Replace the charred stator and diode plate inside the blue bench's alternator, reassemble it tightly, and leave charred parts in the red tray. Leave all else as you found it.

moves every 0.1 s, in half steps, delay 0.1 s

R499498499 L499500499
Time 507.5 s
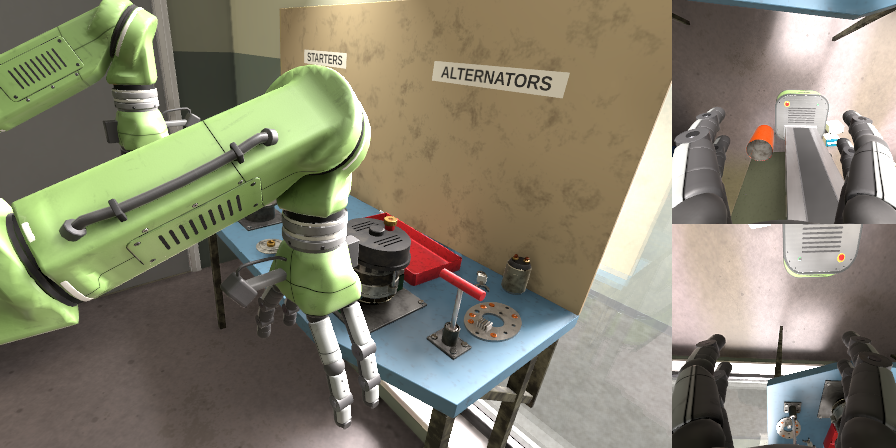C525 R497578329500600500437500578126t518426647i518574647m482574647r482426647e434531288 L428562398500600500563500422126t518574647i518426647m482426647r482574647e366526361

R499494499 L499494499
R499480499e500482500 L499480499e500480500
R499462499e500466500 L499462499e500464500
R499450499e500454500 L499450499e501456501
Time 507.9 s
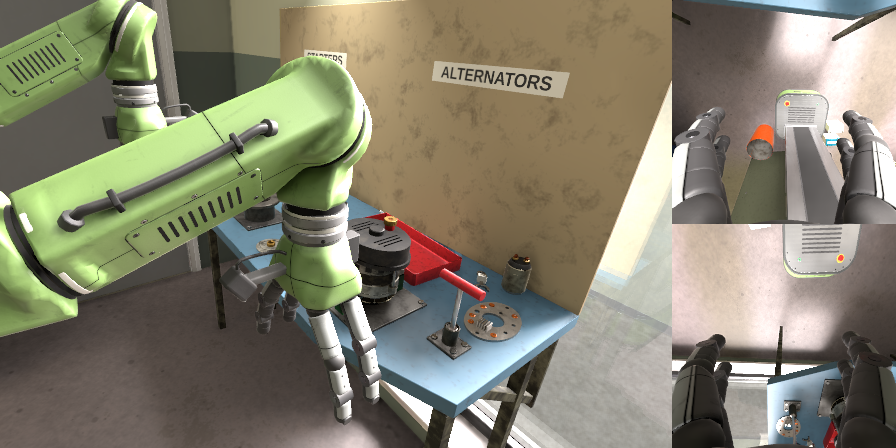C525 R497575329500600500437500578126t518426647i518574647m482574647r482426647e434530288 L428559398500600500563500422126t518574647i518426647m482426647r482574647e366524361

R499450499e500454500 L499450499e501456501
R499456499e500456500 L497456500e500456500
R499470499e499464499 L497470500e499464499
L499486499
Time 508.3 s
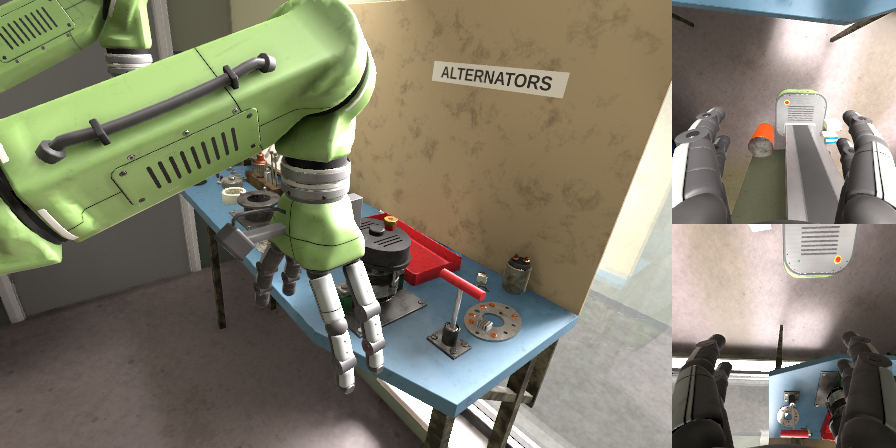C525 R497565329500600500437500578126t518426647i518574647m482574647r482426647e434520288 L428550398500600500563500422126t518574647i518426647m482426647r482574647e366515361

hold
hold
hold
hold
R497498500
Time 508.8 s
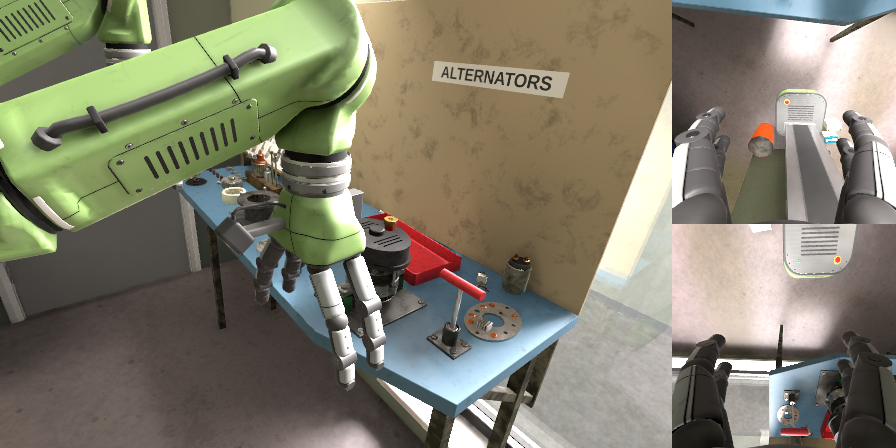C525 R497565329500600500437500578126t518426647i518574647m482574647r482426647e434518288 L428549398500600500563500422126t518574647i518426647m482426647r482574647e366513361

Re503518503
Re507532504 Le501502501
Re509536506 Le500498500
Re509532506
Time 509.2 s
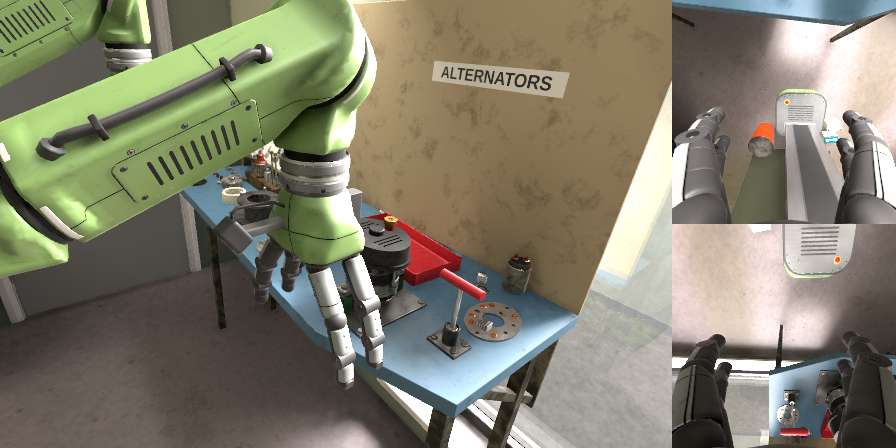C525 R497564329500600500437500578126t518426647i518574647m482574647r482426647e434521289 L428549398500600500563500422126t518574647i518426647m482426647r482574647e366513361

Re509530506 Le500500500
hold
hold
hold
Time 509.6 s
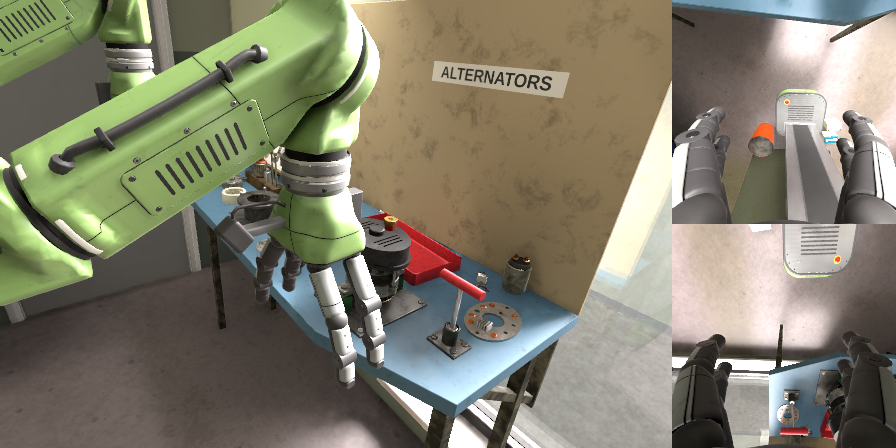C525 R497565329500600500437500578126t518426647i518574647m482574647r482426647e436527290 L428549398500600500563500422126t518574647i518426647m482426647r482574647e366513361

hold
B501501500
B508503498
B520507495
B533512493
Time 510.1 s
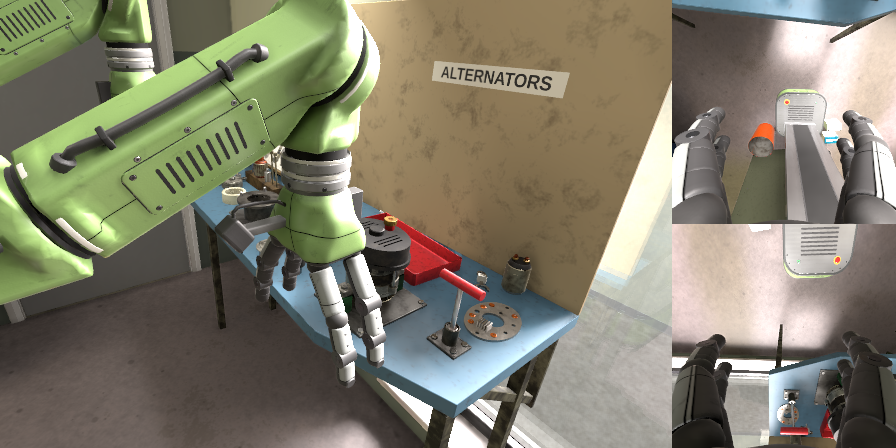C525 R497564329500600500437500578126t518426647i518574647m482574647r482426647e436527290 L428548399500600501562500422126t518574647i518426647m482426647r482574647e366513362

B543516491
B550518489
B554519488
B554520488
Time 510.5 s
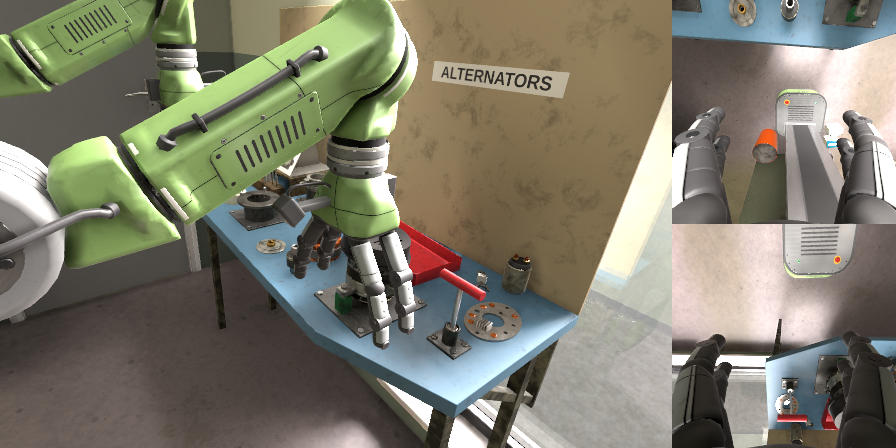C525 R509565344500600500440500580126t518426647i518574647m482574647r482426647e445527304 L442549415500600500560500420126t518574647i518426647m482426647r482574647e377513378

B549518489
B542515490
B532512493
B521508495
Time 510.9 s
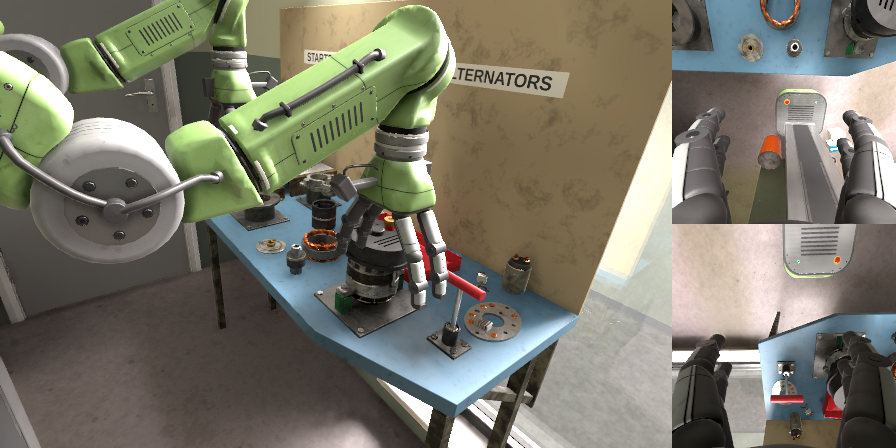C525 R521565359500600499442500582126t518426647i518574647m482574647r482426647e456527321 L456549432500600500558500418126t518574647i518426647m482426647r482574647e390513397

L495498493
hold
hold
hold
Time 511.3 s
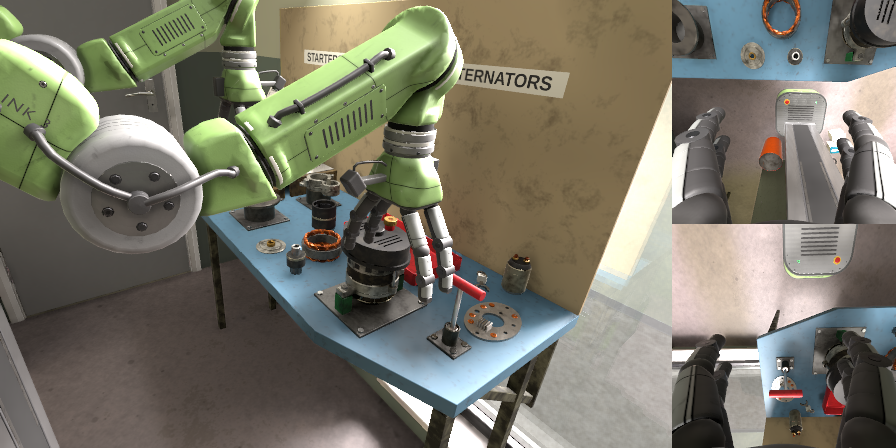C525 R522564360500600500443500582126t518426647i518574647m482574647r482426647e458527325 L458549434500600500557500418126t518574647i518426647m482426647r482574647e393513401

hold
hold
hold
hold
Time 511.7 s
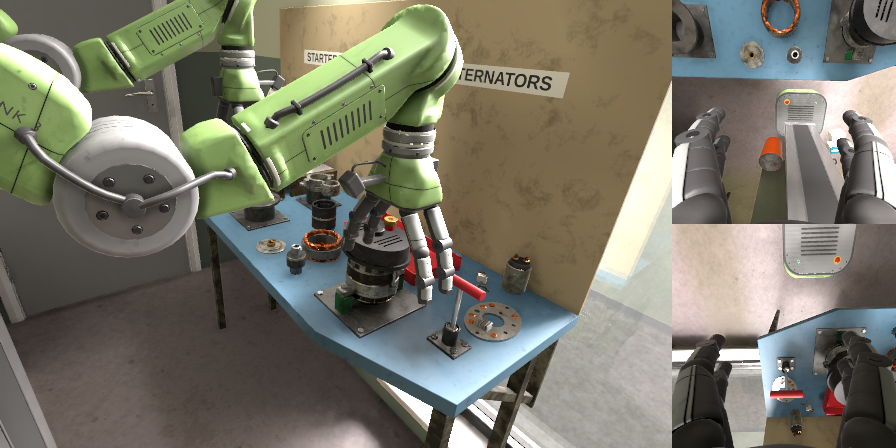C525 R522565360500600500443500582126t518426647i518574647m482574647r482426647e459527325 L458549434500600500557500418126t518574647i518426647m482426647r482574647e394513401

hold
hold
hold
hold
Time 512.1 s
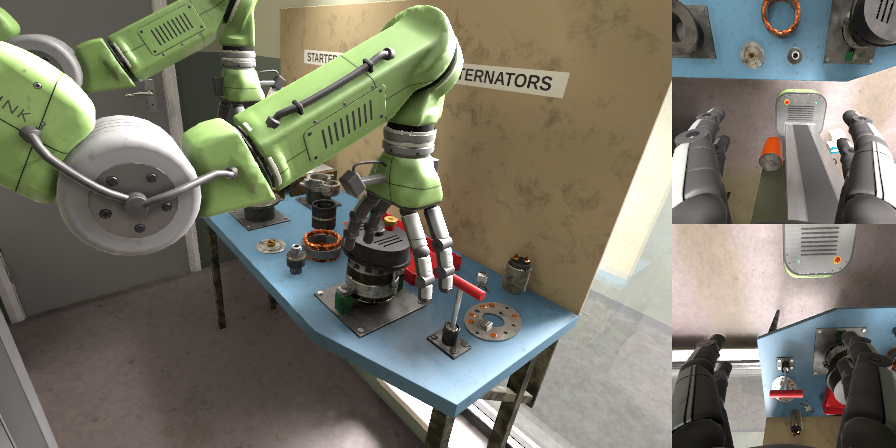C525 R522564360500600500443500582126t518426647i518574647m482574647r482426647e459527325 L458549434500600500557500418126t518574647i518426647m482426647r482574647e394513401

hold
hold
hold
hold
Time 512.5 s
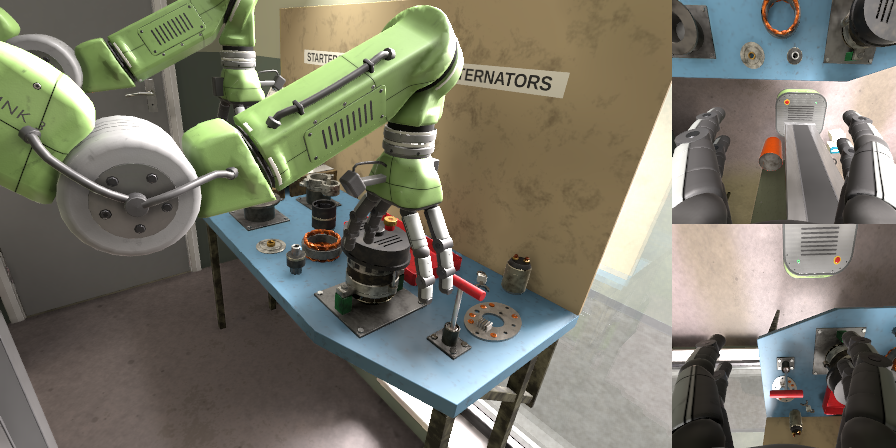C525 R523565360500600500443500582126t518426647i518574647m482574647r482426647e459527325 L458549434500600500557500418126t518574647i518426647m482426647r482574647e394513401

hold
hold
hold
R503500513500510500500t500503500i500497500m500497500r500503500
R504502529500524500500t500509500i500491500m500491500r500509500e514498512
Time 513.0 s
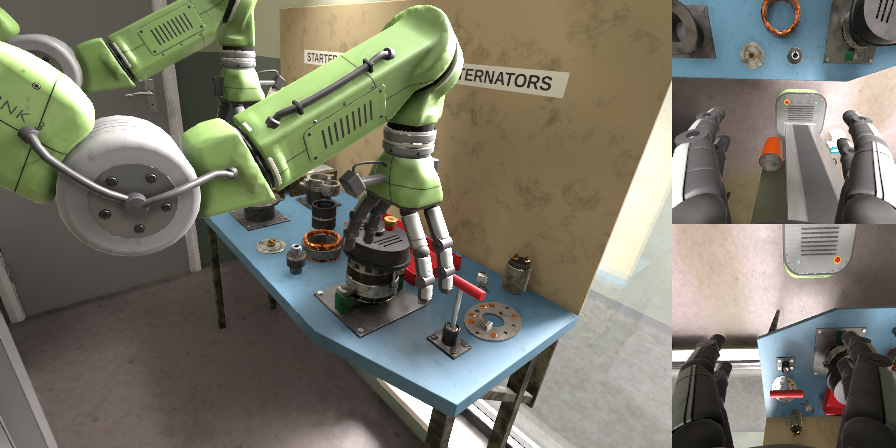C525 R522564360500600500443500582126t518426647i518574647m482574647r482426647e459527325 L458549434500600500557500418126t518574647i518426647m482426647r482574647e394513401

R509504555500544500500t500512500i500488500m500488500r500512500e524496521
R512506573500560500500t500510500i500489500m500489500r500511500e535494532
R516508589501572498500t500508500i500489500m500489500r500511500e543494542
R518508599501578498500t500506500i500489500m500489500r500511500e547498553
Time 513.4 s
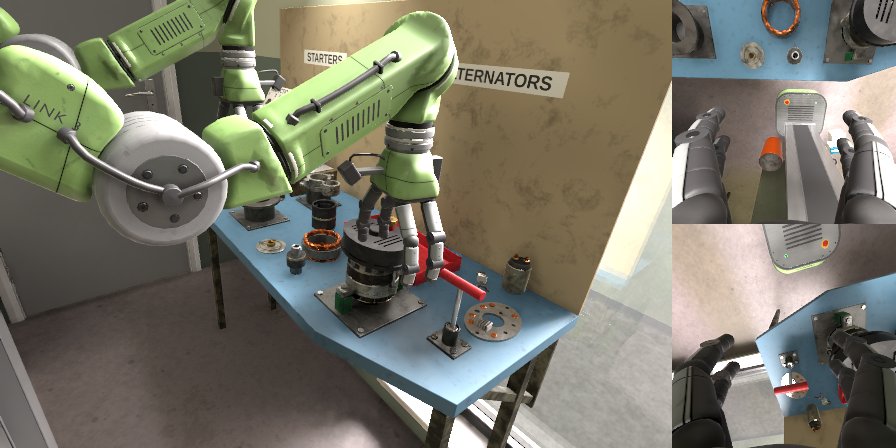C525 R524566370499600499468500595108t518438647i518562647m482562647r482438647e464526329 L458549434500600500557500418126t518574647i518426647m482426647r482574647e394513401

R517508604501582498500t500505500i500489500m500489500r500511500e549508560
R517506604501582498500t500506500i500489500m500489500r500511500
R517506601504582498500t500507500i500489500m500489500r500511500
R517506601504582498500t500508500i500489500m500489500r500511500
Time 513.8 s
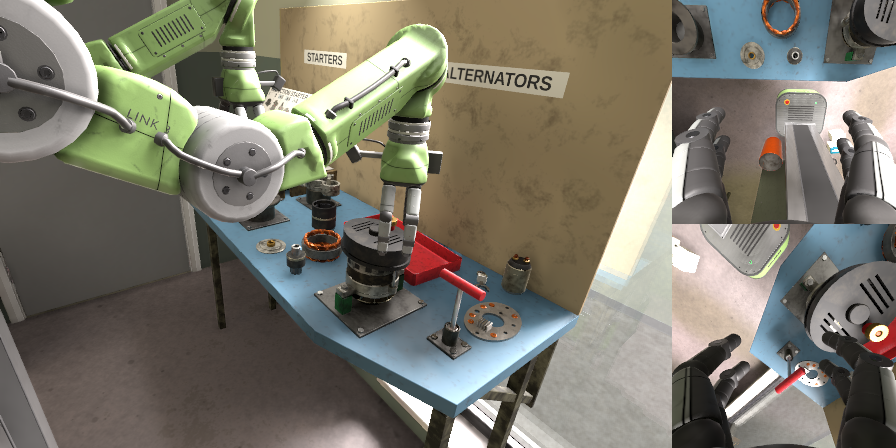C525 R528568391500600499525501597089t518445647i518549647m482549647r482451647e474526342 L458549434500600500557500418126t518574647i518426647m482426647r482574647e394514402

R515506594503576500500t500508500i500489500m500489500r500511500
R514504585501570498500t500509500i500488500m500488500r500512500
R510504563503554497500t500509500i500488500m500488500r500512500
R508500540504536498500t500509500i500488500m500488500r500512500
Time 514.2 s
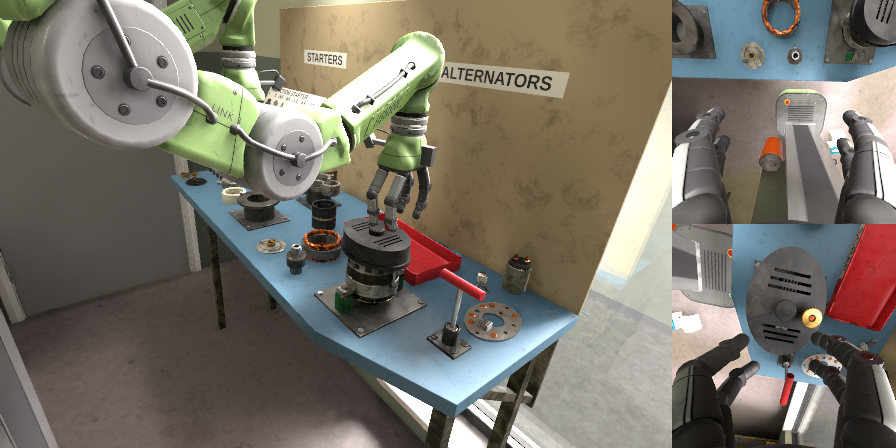C525 R532569411500600499572501570066t518455647i518537647m482537647r482463647e483526356 L458549434500600500557500418126t518574647i518426647m482426647r482574647e394514401

R503500518503516500500t500511500i500494500m500494500r500506500
Rt500512500i500495500m500495500r500505500
R498498496501500498500t500512500
Rt500508498i500485496m500485496r500515496
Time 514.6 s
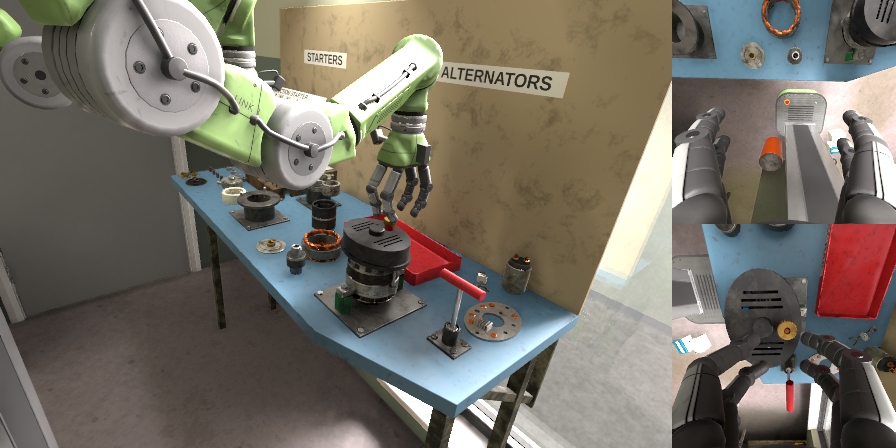C525 R533570417500600500582500557043t518468647i518527647m482527647r482473647e485526360 L458549434500600500557500418126t518574647i518426647m482426647r482574647e394514401

R498498499t500502500i500499500m500499500r500501500
R500500500500502500500t500501500i500501500m500501500r500499500
R499502502500516500500
R497506500502530501500
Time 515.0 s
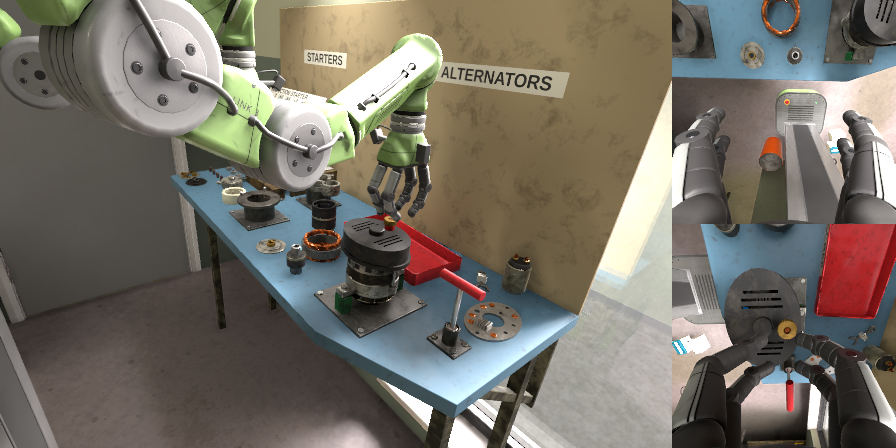C525 R533570417500600500582500557031t518474647i518521646m482521646r482479646e485526360 L458549434500600500557500418126t518574647i518426647m482426647r482574647e394514401

R496512499502536501500t500501500
R498516499500532500500
R497510500500520500500
hold
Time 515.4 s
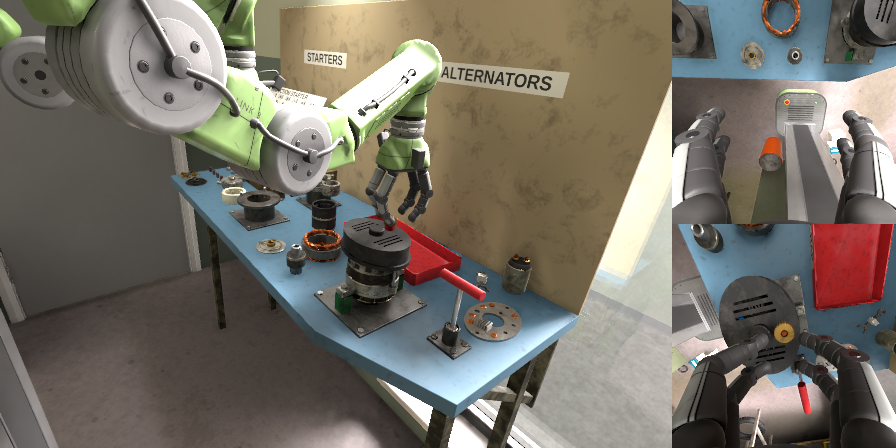C525 R533572417500600500593500537032t518476647i518524647m482524647r482476647e485527360 L458549434500600500557500418126t518574647i518426647m482426647r482574647e394514401

R498498499
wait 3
R498498496
hold
hold
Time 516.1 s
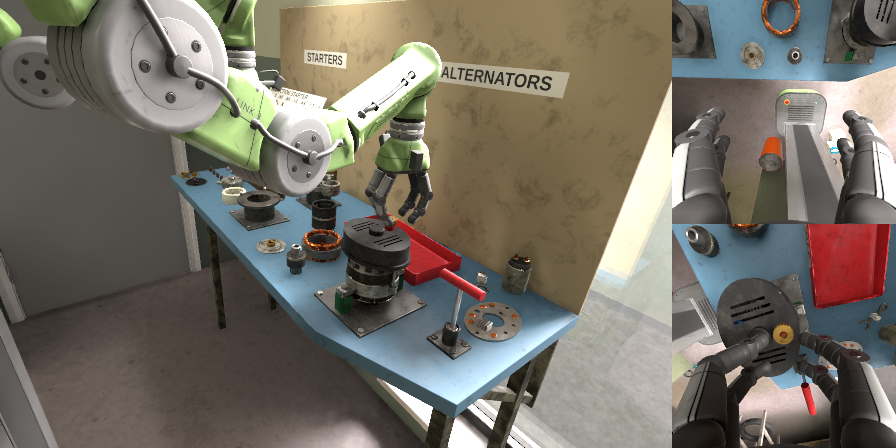C525 R533573417500600500594500534032t518476647i518524647m482524647r482476647e485527359 L458549434500600500557500418126t518574647i518426647m482426647r482574647e394514401

hold
R498508499
R497516500
R497518500
R498516499
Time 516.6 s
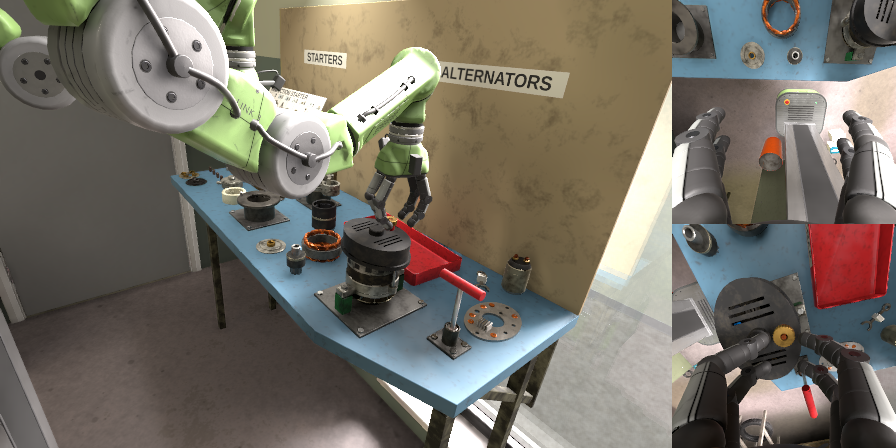C525 R533575417500600500594500534032t518476647i518524647m482524647r482476647e484528359 L458549434500600500557500418126t518574647i518426647m482426647r482574647e394514401

R500510497
hold
hold
Rt500505500i500495500m500495500r500505500
hold
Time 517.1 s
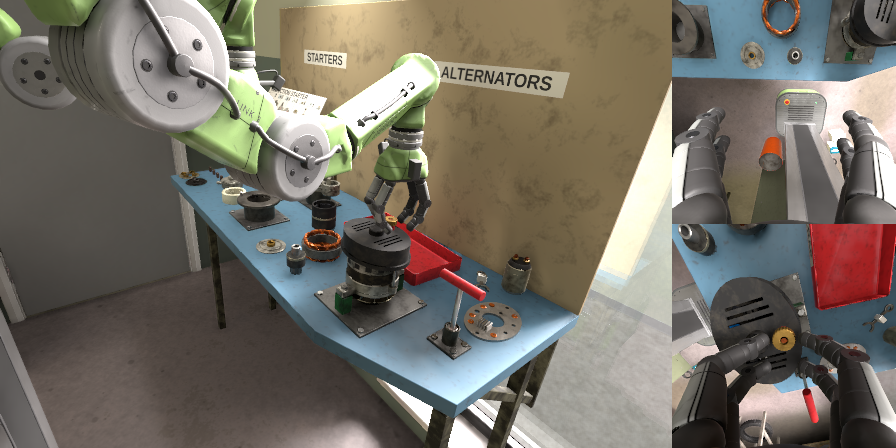C525 R533577417500600500594500534032t518476647i518524647m482524647r482476647e484529359 L458549434500600500557500418126t518574647i518426647m482426647r482574647e394514401

Rt500505500i500495500m500495500r500505500
Rt500505500i500495500m500495500r500505500
Rt500501500i500498500m500499500r500501500
Rt500514495i500480492m500481492r500519492
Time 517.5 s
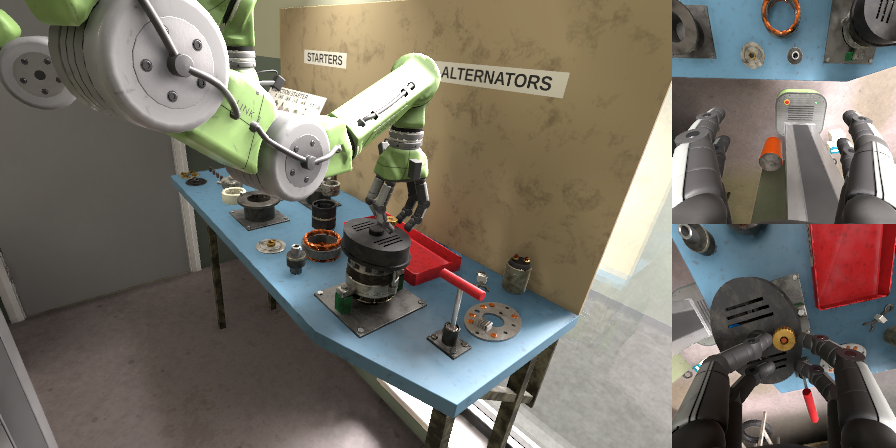C525 R533577417500600500594500534024t518481647i518520647m482519647r482481647e484529359 L458549434500600500557500418126t518574647i518426647m482426647r482574647e394514401

Rt500526487i500463479m500465480r500535480
Rt500531483i500457472m500461474r500539474
R500498500498486499500t500528485i500460476m500475484r500525484
R504498501498458499500t500527486i500461478m500476485r500524485
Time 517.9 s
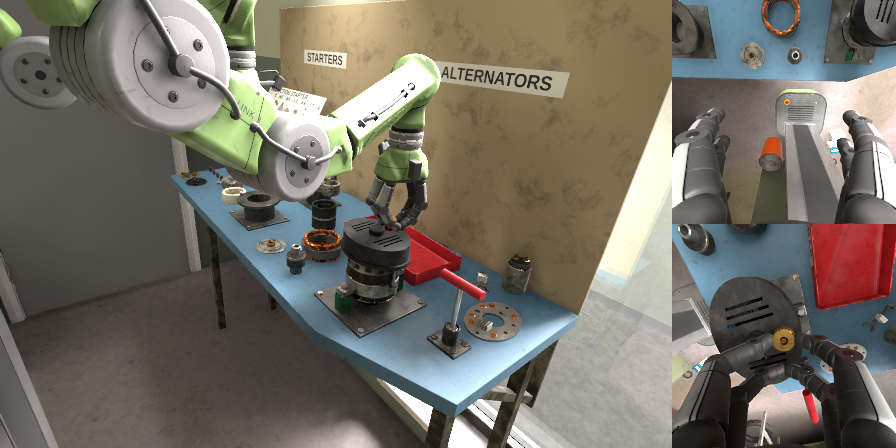C525 R533577417500600500594500534019t518483646i518517646m482505641r482495641e484529359 L458549434500600500557500418126t518574647i518426647m482426647r482574647e394514401

R509498505500428500500t500526487i500462479m500477487r500523487
R511498509500402500500i500463480m500478487r500522487
R509498511501390498500t500525488i500464481m500478488r500522488
R507498514501384498500t500524489i500465482m500479488r500521488
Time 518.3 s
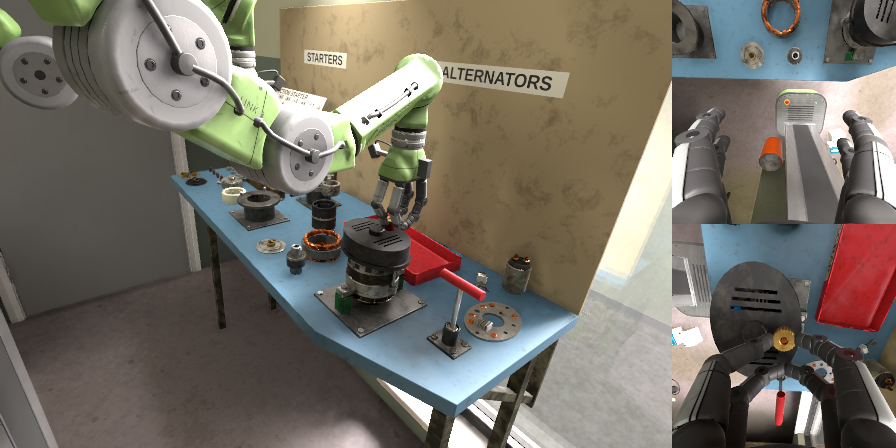C525 R535577418500600500569500573019t519483646i518518646m482505641r482495641e486527360 L458549434500600500557500418126t518574647i518426647m482426647r482574647e394514401

R503498515500384500500t500523489i500466483m500480489r500520489
R499498517500384500500t500522490i500467484m500481490r500518490
R494498516500384500500t500521491i500469485m500483491r500517491
R493498515500384500500t500520491m500484491r500516491
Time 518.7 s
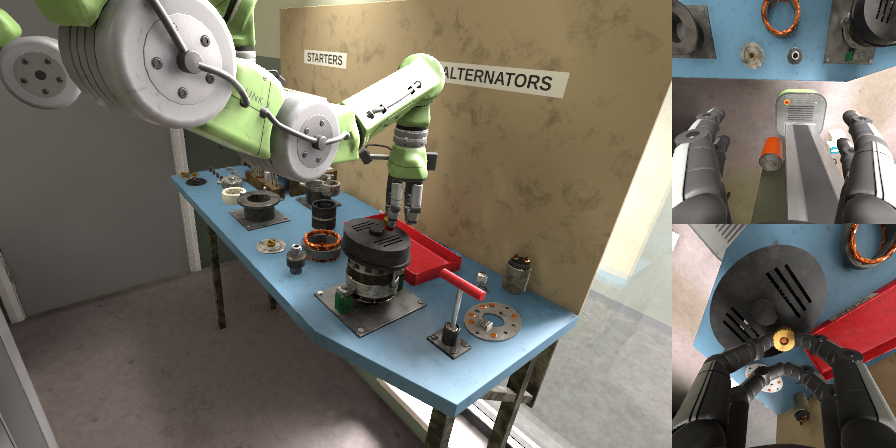C525 R536577422500600500493500600019t519483646i518518646m482505642r482495642e487524363 L458549434500600500557500418126t518574647i518426647m482426647r482574647e394514401

R488498514500384500500i500470486m500484492r500516492
R485498511500384500500t500519492i500471487m500485492r500515492e496484507
R484498507500384500500i500472487m500486493r500514493e493484502 Le502502501
R481498505500382500500t500518492i500473488
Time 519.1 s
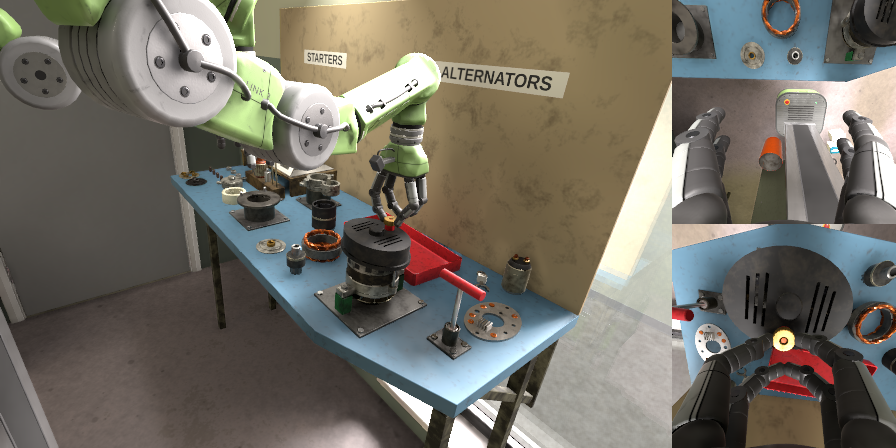C525 R534577425500600500422500562019t519483646i518518646m482505642r482495642e487521365 L458549434500600500557500418126t518574647i518426647m482426647r482574647e394513401

R480498499501384498500m500487493r500513493
R480498496501384498500t500518493i500474489r500513494
R481498492500384500500m500488494r500512494
R483498489500384500500
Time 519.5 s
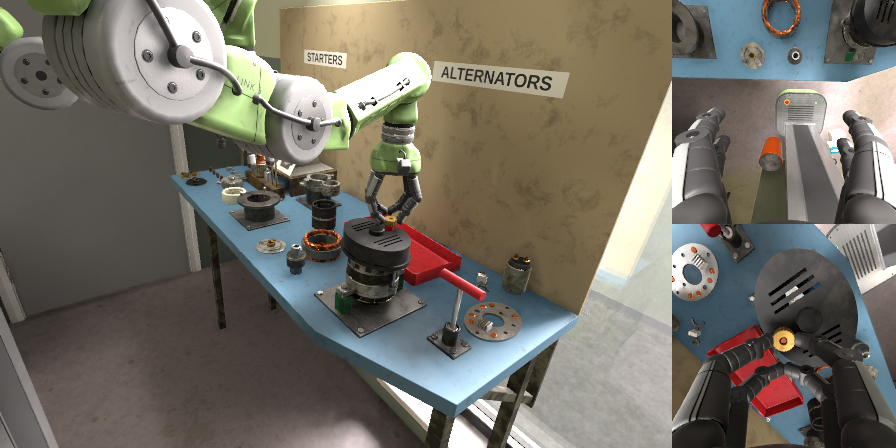C525 R530577426500600500401500483019t519483646i518518646m482505642r482495642e484519364 L458549435500600500557500418126t518574647i518426647m482426647r482574647e394514401

R485500487500384500500t500517492i500476489m500489494
R487500484498384499500t500516493i500477490m500490495r500510495
R491498482498384499500t500516494i500478491m500491496r500509496
R494498479500384500500
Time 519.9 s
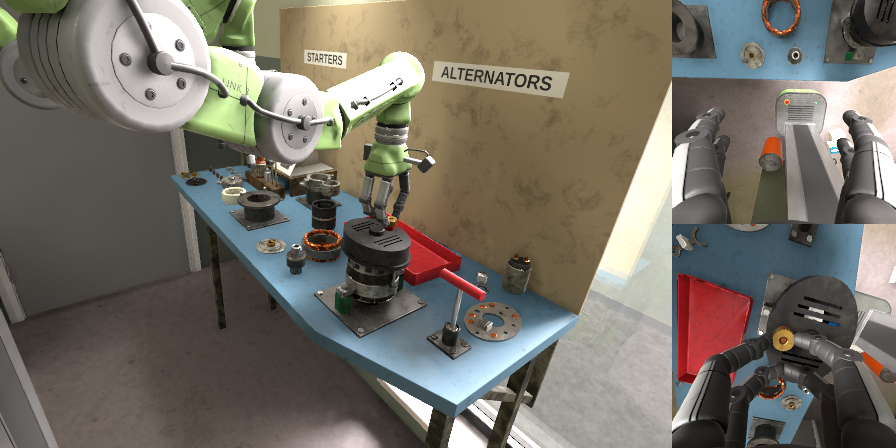C525 R527577424500600500446500416019t519482646i518517646m482505642r482494642e482519362 L458549434500600500557500418126t518574647i518426647m482426647r482574647e394514401

R498498480500384500500
R501500480500384500500t500516494
R505498481500384500500t500515494i500480492m500492496r500508496
R510498482500384500500t500514495m500493497r500507497
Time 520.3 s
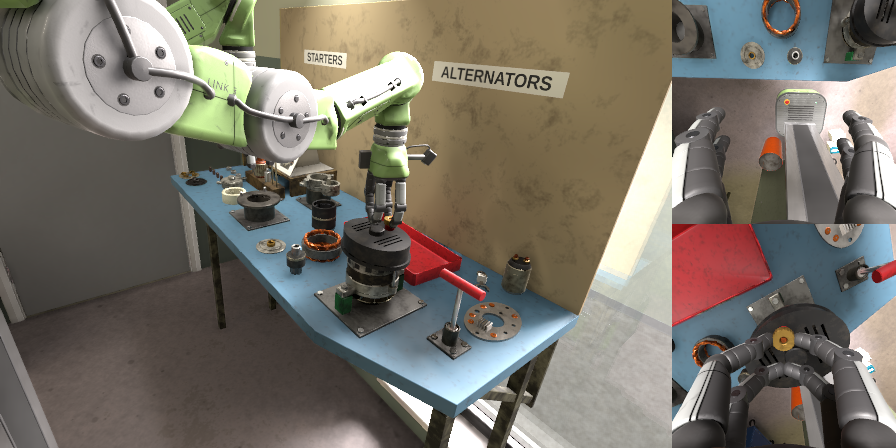C525 R527577421500600500526500403019t519482647i518518646m482506643r482494643e480517359 L458549434500600500557500418126t518574647i518426647m482426647r482574647e394514401

R513500485500384500500t500513495i500482493m500494497r500506497
R513500488498384499500
R513498490498392499500i500483494m500495498r500505498
R512498495500410500500t500512495
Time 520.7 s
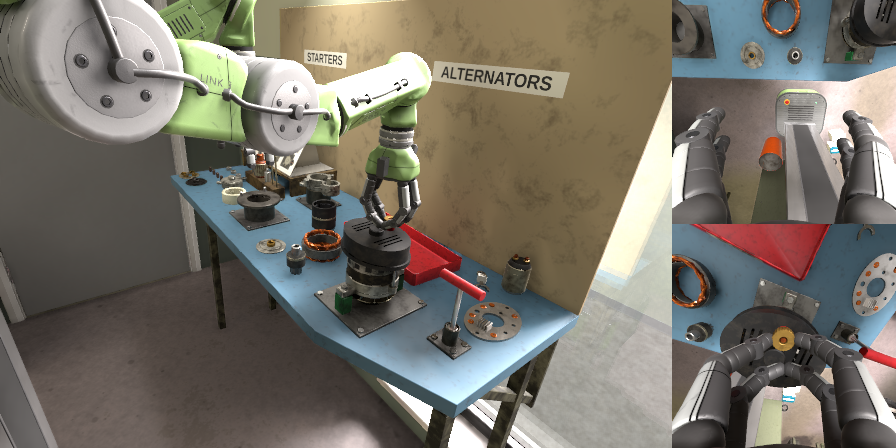C525 R529576418500600500589500454020t519482647i518518646m482506643r482494643e481515357 L458549434500600500557500418126t518574647i518426647m482426647r482574647e394514402

R508500496500438500500
R504500498500470500500
Ri500484494m500496498r500504498
Ri501483493m500495497r500505497
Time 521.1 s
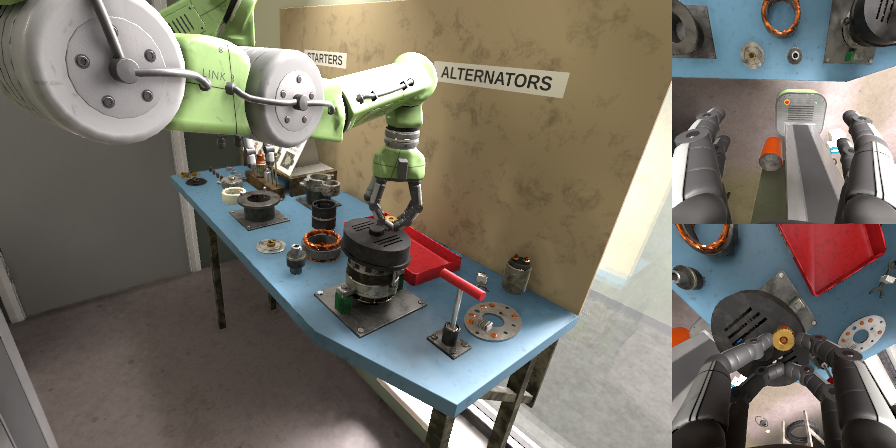C525 R531576417500600500600500499020t519482647i518518647m482506643r482494643e482513357 L458549434500600500557500418126t518574647i518426647m482426647r482574647e394514401

Rt500513495i501482493m500494497r500506497
hold
Rt500511496i500485495m500495498
Rt500504499i500495499m500498500r500502500
Rt500499500i500501500m500501500r500499500
Rt500499500i500501500m500501500r500498500
Rt500498500i500502500m500502500r500498500
Rt500498500i500502500m500503500r500498500
Rt500495500i500505500m500508501r500492501
Rm500511502r500489502
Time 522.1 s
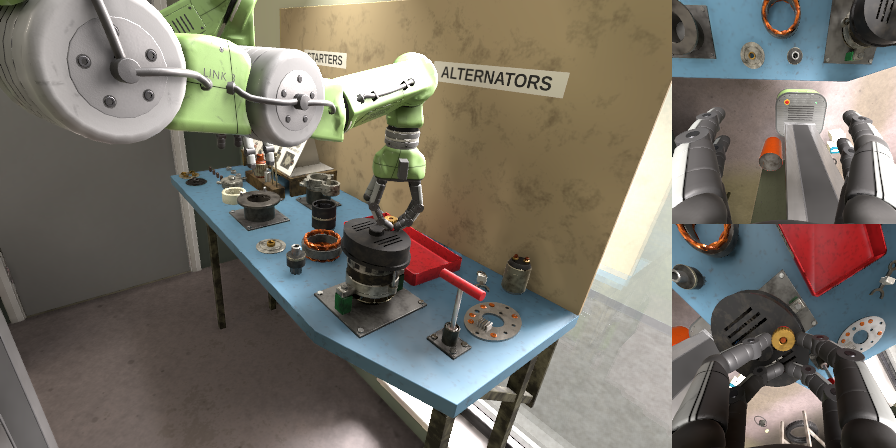C525 R531577417500600500600500499025t519479647i518520647m482508643r482492643e482513357 L458549434500600500557500418126t518574647i518426647m482426647r482574647e394514402

Rt500498500i500502500m500511503r500488503
Rm500509502
R497498497500506500500r500495502
R493498499500530500500m500503501r500497501
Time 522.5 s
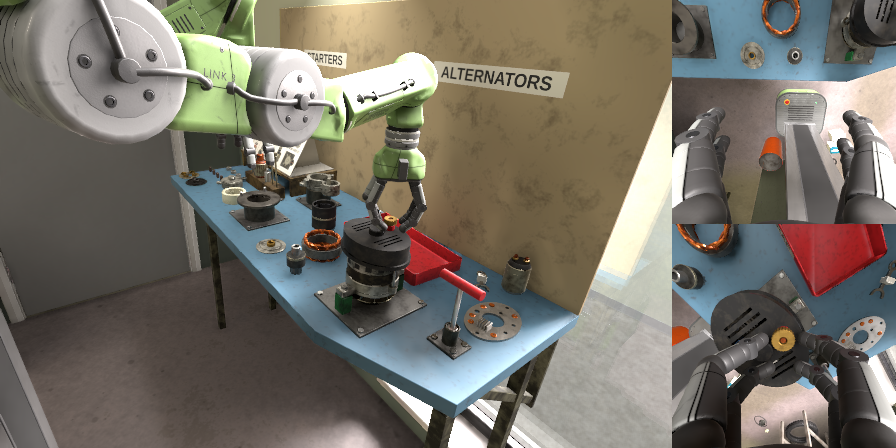C525 R531577417500600500600500499032t519476647i518524647m482520646r482480646e482513357 L458549434500600500557500418126t518574647i518426647m482426647r482574647e394514401

R489498501500558500500m500502501
R485498503500588500500
R485498506500608500500r500499500
R485498508500616500500
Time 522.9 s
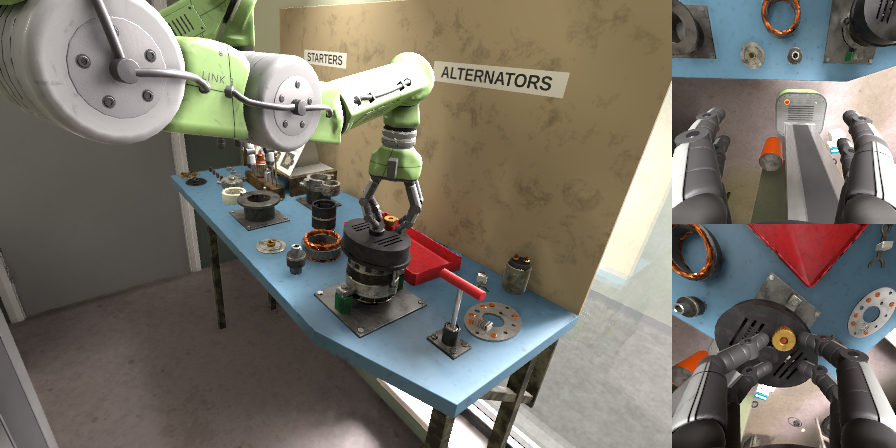C525 R529576417500600500592500462032t519476647i518523647m482523647r482477647e481514357 L458549434500600500557500418126t518574647i518426647m482426647r482574647e394514401

R488498511501618498500
R491500514500618500500
R494500516500618500500
R497498516500618500500
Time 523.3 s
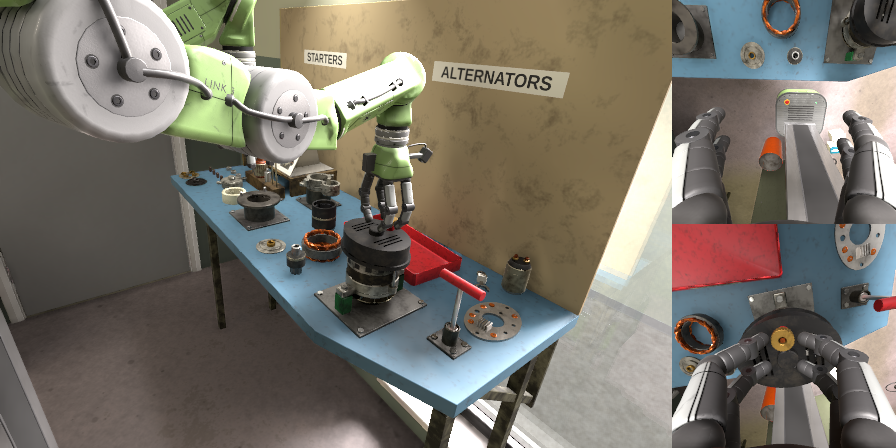C525 R527577420500600500533500406032t519476647i518523647m482523647r482477647e481518358 L458549434500600500557500418126t518574647i518426647m482426647r482574647e394514401

R499500517500620500500
R504500517501618498500
R508498515501618498500
R512498510500618500500
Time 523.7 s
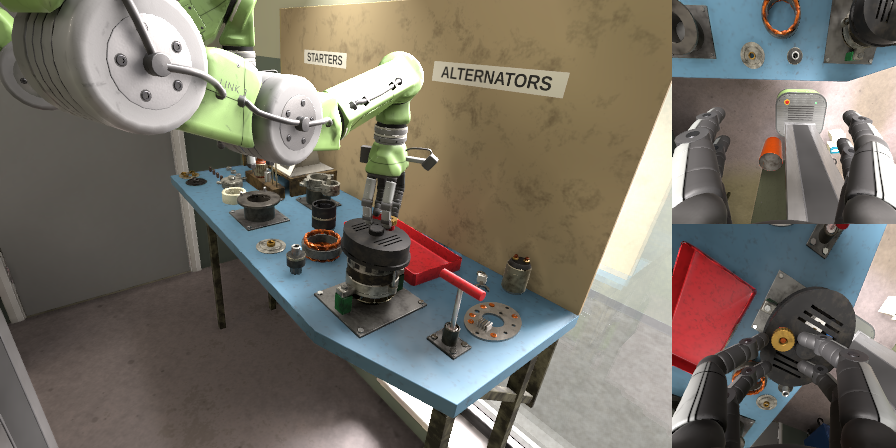C525 R527577424500600500451500413032t519476647i518523647m482524647r482477647e482519362 L458549434500600500557500418126t518574647i518426647m482426647r482574647e394514401

R513498506502620501500i500501500
R516498503503618500500
R516498500501618498500
R515498497500618500500
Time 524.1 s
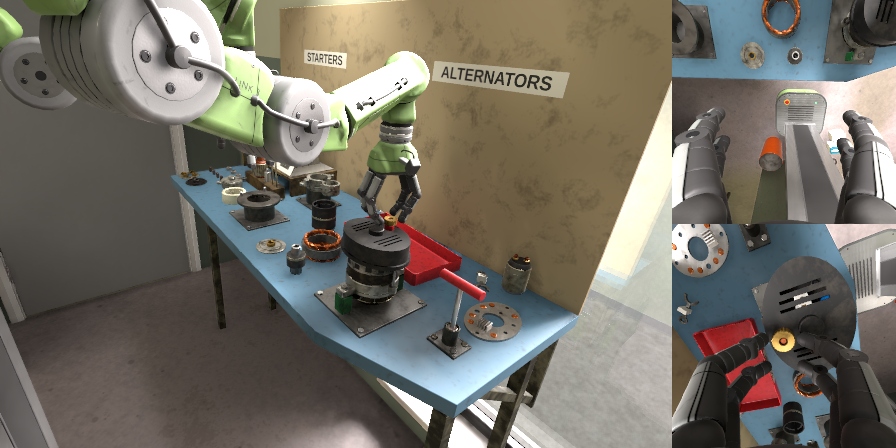C525 R530576426500600500402500479031t519476647i518523647m482523647r482477647e484520364 L458549434500600500557500418126t518574647i518426647m482426647r482574647e394514401

R515500494500618500500
R516498490500618500500
R514498486500620500500
R511498483501620498500
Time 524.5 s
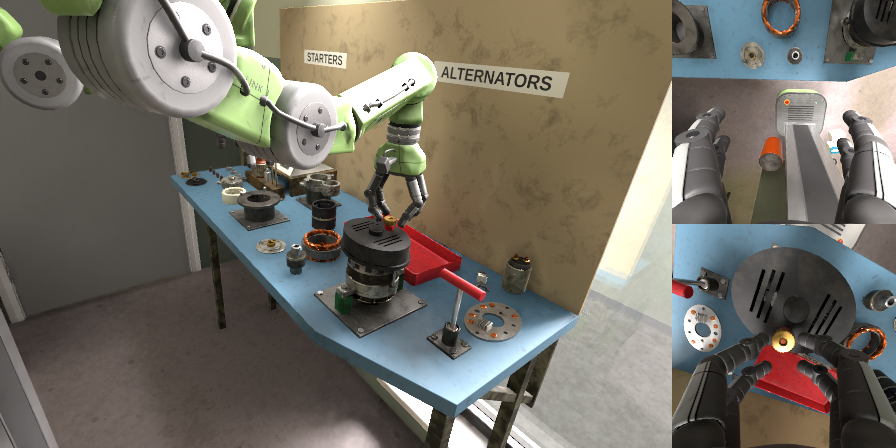C525 R534577425500600500420500560032t519476647i518523647m482523647r482477647e486521365 L458549434500600500557500418126t518574647i518426647m482426647r482574647e394514401

R505500481500618500500
R501500480502618501500
R500498482500618500500
R495500481500618500500
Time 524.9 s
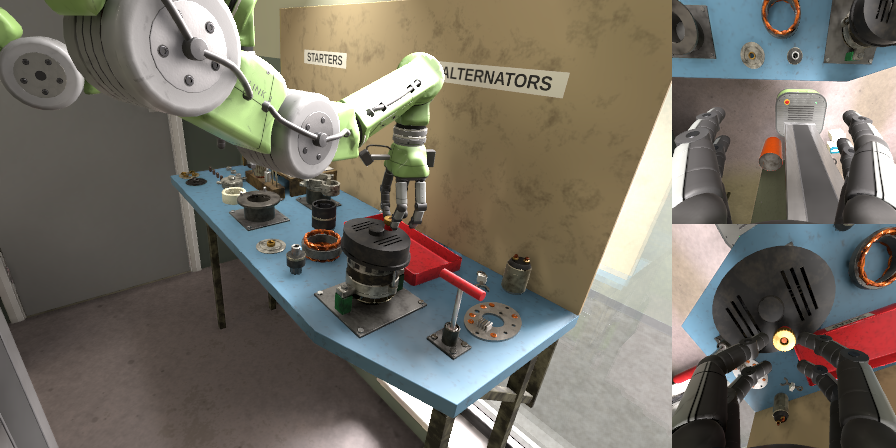C525 R536576422500600500492500600032t519476647i518523647m482523647r482477647e487524363 L458549434500600500557500418126t518574647i518426647m482426647r482574647e394514401

R491498482500618500500
R489500483500618500500
R486498486500616500500
R485498490500600500500
